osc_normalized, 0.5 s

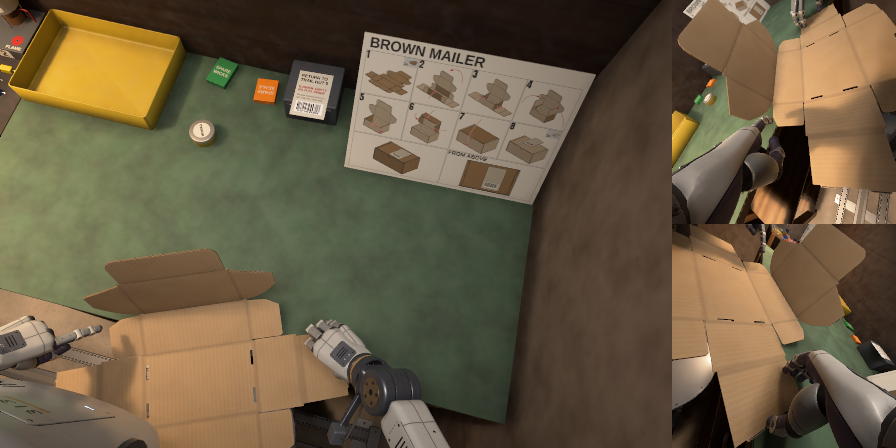R 271 -276 896, 2 1 -100, 46 89 2, 69, tips 14 14 126, 21 96 125, 4 100 125, -13 97 122, -28 97 106. L 138 231 936, -15 12 -98, -78 60 19, 0, tips 27 -84 88, 26 -143 97, 5 -40 64, -10 -38 59, -21 -38 54. Base. Camera 208 -292 1871, 32 7 -94, 25 -97 1

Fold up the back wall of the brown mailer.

[0.000, 0.000, 0.000, 0.000, 0.000, 0.000, -0.39, 0.000, 0.000, 0.000, 0.000, 0.000, 0.000, 0.000, -0.015, 0.003, 0.000, 0.000, 0.000, 0.000, 0.000, 0.000, 0.088, -0.442, -0.120, -0.005, 0.003, 0.279, 1.00, 0.000, 0.000, 0.000, 0.000, 0.000, 0.000, 0.000, 0.000, 0.000, 0.000, 0.000, 0.000, 0.000, 0.000, 0.000, 0.000, 0.000, 0.000]
